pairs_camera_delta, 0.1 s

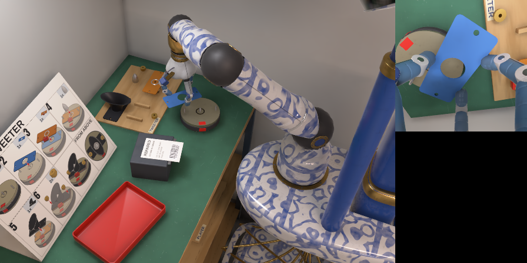R -53 -123 1495, -2 68 74, -46 -66 59, 61, tips 0 -44 147, 31 19 146, -31 18 146. Base. Camera 1946, 1 -67 -74

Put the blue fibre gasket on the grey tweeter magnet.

position x=+37 y=+5 z=+5 rotation rx=-0.5 ry=+8.6 rz=+8.7 grip=-15 thumb thumb_x=+0 thumb_y=+14 thumb_z=-2 index index_x=-1 index_y=-9 index_z=-1 middle middle_x=+1 middle_y=-9 middle_z=-1 | base forward=+0 left=+0 turn_left=+0.0
